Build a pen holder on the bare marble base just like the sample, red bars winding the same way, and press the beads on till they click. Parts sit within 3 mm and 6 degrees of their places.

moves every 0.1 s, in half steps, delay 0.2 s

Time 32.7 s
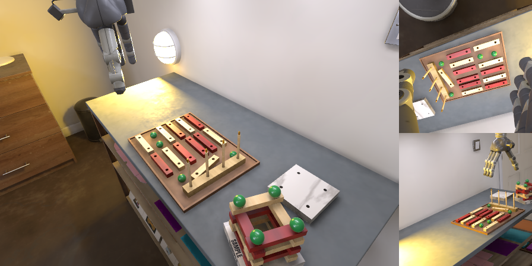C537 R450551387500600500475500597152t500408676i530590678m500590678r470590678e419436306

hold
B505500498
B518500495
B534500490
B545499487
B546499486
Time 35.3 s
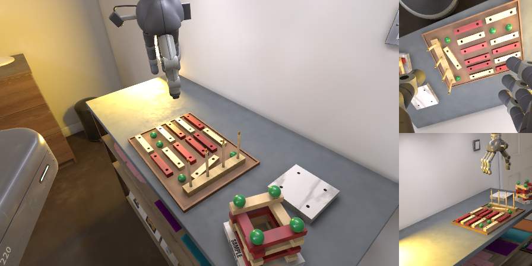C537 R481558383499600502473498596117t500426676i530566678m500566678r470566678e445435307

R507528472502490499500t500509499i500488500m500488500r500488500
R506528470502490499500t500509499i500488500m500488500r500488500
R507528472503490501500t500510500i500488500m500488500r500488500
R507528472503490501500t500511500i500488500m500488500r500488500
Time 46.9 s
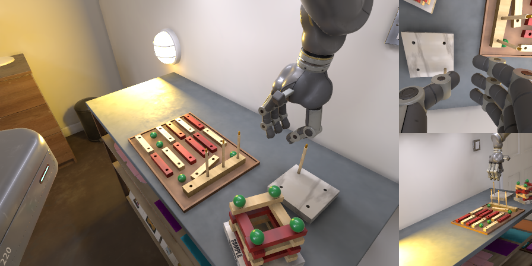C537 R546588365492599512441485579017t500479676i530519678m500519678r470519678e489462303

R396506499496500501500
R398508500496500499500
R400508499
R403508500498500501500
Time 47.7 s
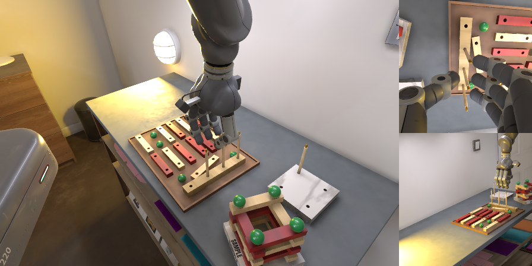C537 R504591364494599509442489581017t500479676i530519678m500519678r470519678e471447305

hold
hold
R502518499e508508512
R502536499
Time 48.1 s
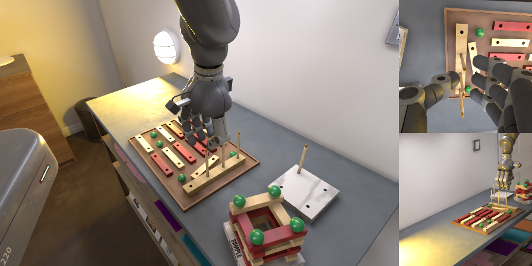C537 R502591364494599509442489581017t500479676i530519678m500519678r470519678e471447305

R500556500
R500566500
R500560500
R500542500
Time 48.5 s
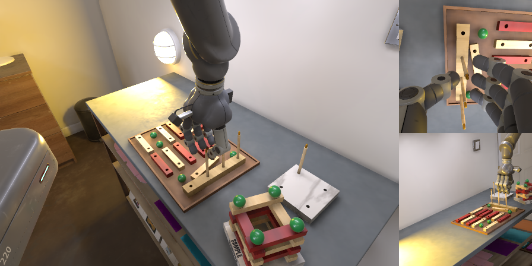C537 R502603364493599509442489581017t500479676i530519678m500519678r470519678e477453310

R500520500
hold
R499500498
hold
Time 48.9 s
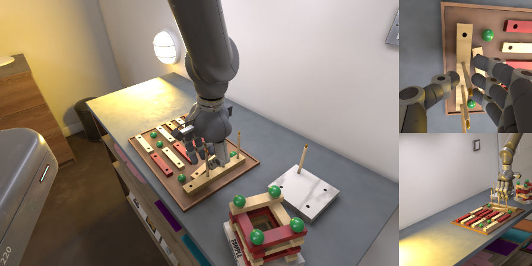C537 R502608365493599509442489581017t500479676i530519678m500519678r470519678e480456313

Rt500503500i500496500m500496500r500496500
Rt500504500i500495500r500495500
Rt500504500i500495500m500496500r500495500
Rt500504500i500495500m500495500r500495500
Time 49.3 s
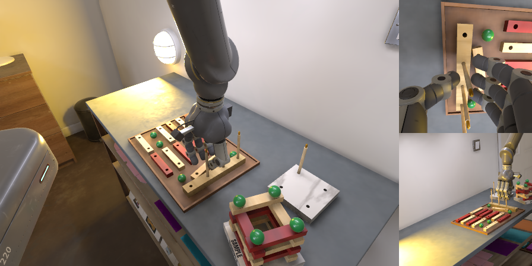C537 R502608364493599509442489581013t500481676i530516678m500517678r470516678e479456313

Rt500504500i500495500r500495500
Rt500504500i500495500m500495500r500495500
Rt500499500i500495500m500499500r500495500
Rt500501499i500500499m500499499r500500499
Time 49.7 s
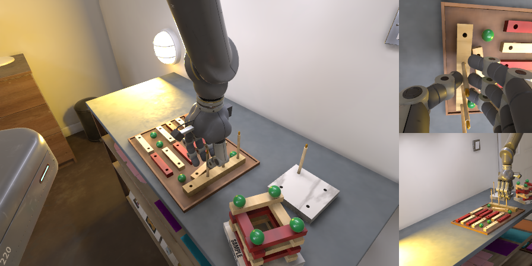C537 R502608364493599509442489581006t500484676i530511678m500513678r470511678e479456313

Rt500504498i500500499m500497499r500500499
Rt500508497i500499498m500496498r500499498
R500496500i500498499r500498499
R500482500t500506498m500495498
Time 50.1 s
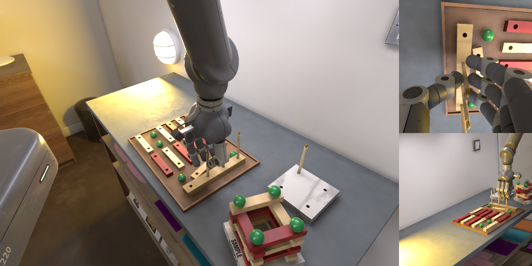C537 R502608364493599509442489581005t500486675i530509677m500513678r470509677e479456313

R502464499t500504498
R506446498m500494498
R513438495500498500500
R539446490
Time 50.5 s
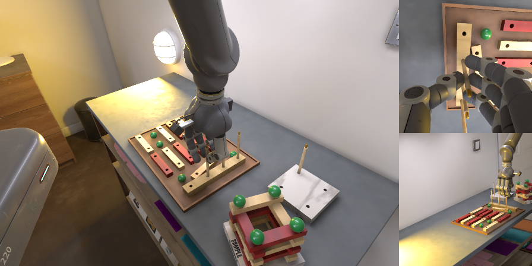C537 R503601364494599509442489581004t500487675i530507676m500514678r470507676e476452309

R567460485t500504499
R591478481
R602494477501498502500
R606506475
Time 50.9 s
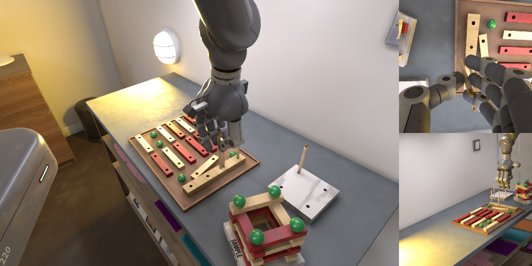C537 R516592361494599509441489580004t500487675i530507676m500514678r470507676e477451303

R608514475500498500500
R605520473
R600522475
R578520481
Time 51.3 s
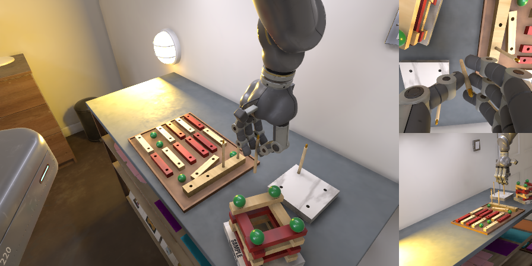C537 R540594355492599509440488579004t500487675i530507676m500514678r470507676e489461300

R555514487499498498500
R527508493
Rm500493497
hold
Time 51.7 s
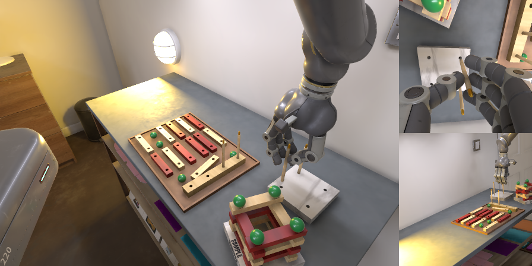C537 R552598352492599509439488579004t500487675i530507676m500514678r470507676e495468299

hold
hold
R501514502502502499500
R499530503503502501500
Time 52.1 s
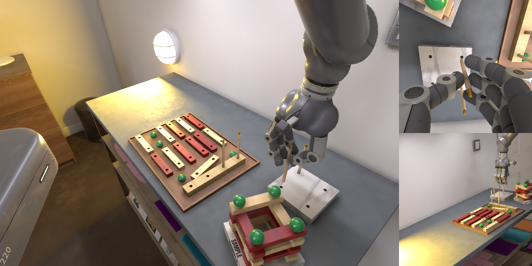C537 R552598352493599509439489579004t500487675i530507676m500514678r470507676e495468299

R498530501
R500522500
R500516500
R500512500
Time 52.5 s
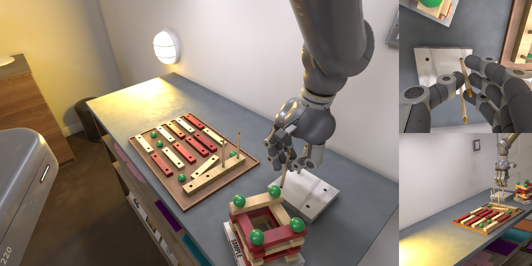C537 R552604353492599510440487579004t500487675i530507676m500514678r470507676e498471300

hold
R500502500
Re499500504
R500500500501500502500
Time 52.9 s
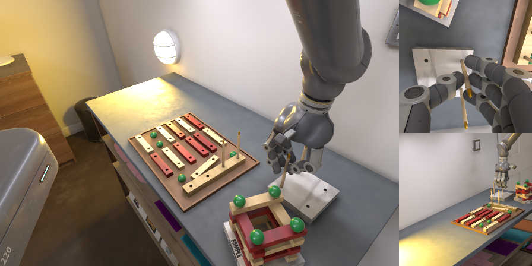C537 R552605353492599510440487579004t500487675i530507676m500514678r470507676e498472300

hold
hold
R500508500
R500514500
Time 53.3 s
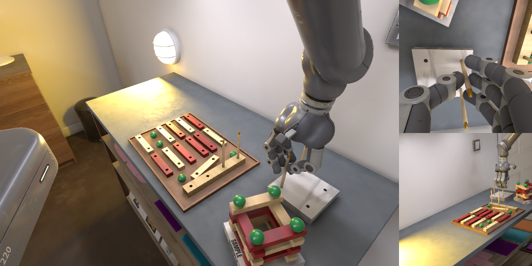C537 R552605353491599510440487579004t500487675i530507676m500514678r470507676e498473300

R500516500
R500510500
R499506498
R500502500
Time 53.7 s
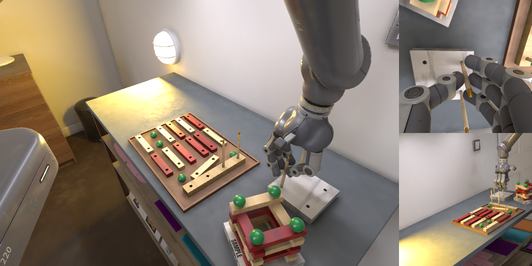C537 R552608353491599510440487579004t500487675i530507676m500514678r470507676e499474301

R500500500
hold
Rt500503499m500494498
Rt500501500m500498500
Rt500499500i500501500m500501500r500501500
Rt500498500i500503500m500502500r500503500
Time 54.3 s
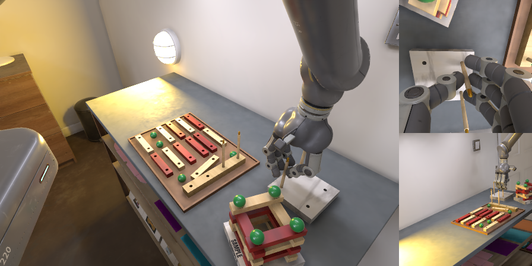C537 R552608353491599510440487579004t500487675i530507676m500514678r470507676e499475300

Rt500496499i500504500m500503499r500504500
Rt500495499i500505500m500504499r500505500
Rt500495500i500508501m500504500r500508501
Rt500496501i500508501r500508501
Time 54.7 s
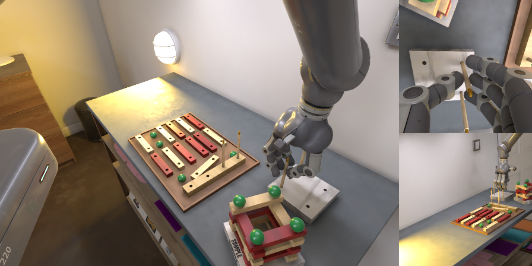C537 R552608353491599510440487579009t500484675i530510676m500516678r470510676e499475300

R500498500t500497501i500506501r500506501
R500484500i500503501r500503501
R500464500
R499440498
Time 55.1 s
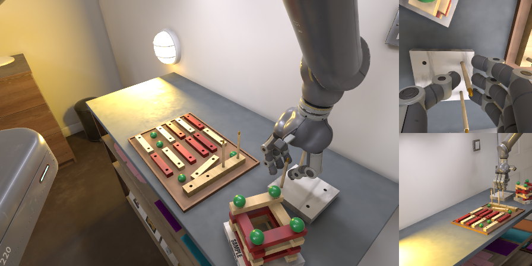C537 R552608353491599510440487579017t500480675i530518677m500520678r470518677e499474300

R496424499
R484428508
R467448520
R440468534500500500500
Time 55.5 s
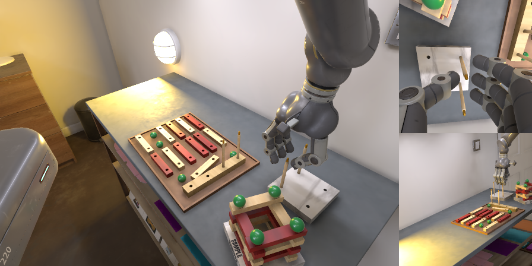C537 R552594353492599511440487579017t500479675i530519678m500520678r470519678e493465298

R420484545499502498500
R411496548497502499500
R409504549
R410510546498502501500
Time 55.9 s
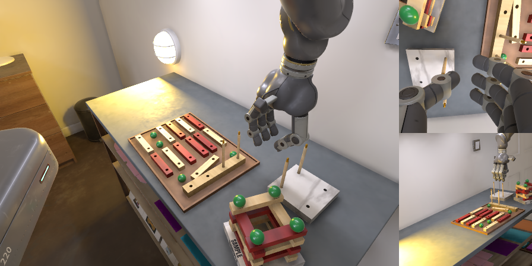C537 R537588361493599510441488580018t500479675i530519678m500520678r470519678e485457302

R416512544
R434512536
R456510524
R478506510
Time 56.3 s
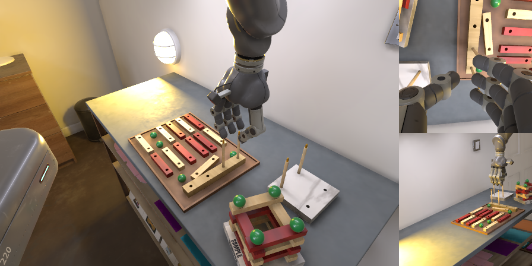C537 R519590371493599509442489580018t500479675i530519678m500520678r470519678e479454309

R492500503
hold
hold
hold
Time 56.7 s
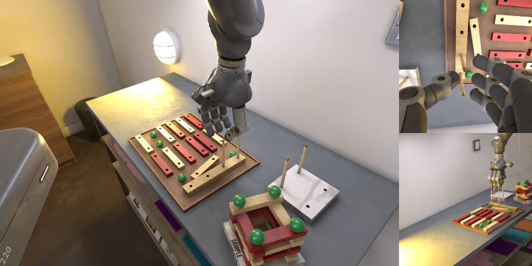C537 R514591373493599509442489580018t500479675i530519678m500520678r470519678e478453310

R500516500
R500536500500502500500
R502558499
R502566499e523532528
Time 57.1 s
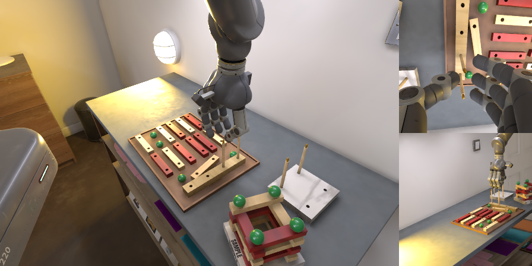C537 R514595373493599509442488581018t500479675i530519678m500520678r470519678e480455311

R500558500e518530526
R498542501e514522516
R497522499e508512506
hold
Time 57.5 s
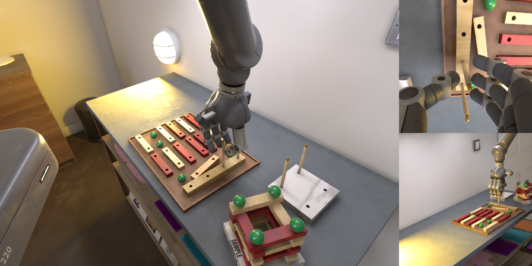C537 R514608373493599509442488581018t500479675i530519678m500520678r470519678e484462316

hold
hold
Rt500503500i500496500m500496500r500496500
Rt500504500i500495500m500495500r500495500
Ri500495500m500495500r500495500
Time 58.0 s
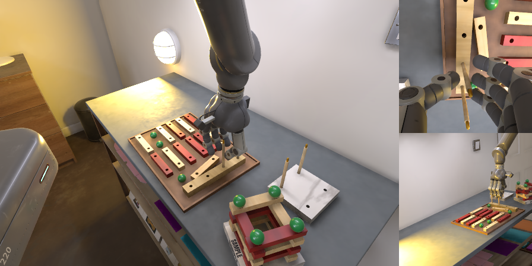C537 R514608373493599509442488581017t500479675i530519678m500520678r470519678e484462316

Rt500504500i500495500m500495500r500495500
Rt500504500i500495500m500495500r500495500
Rt500504500i500495500m500495500r500495500
Rt500499500i500495500m500499500r500495500
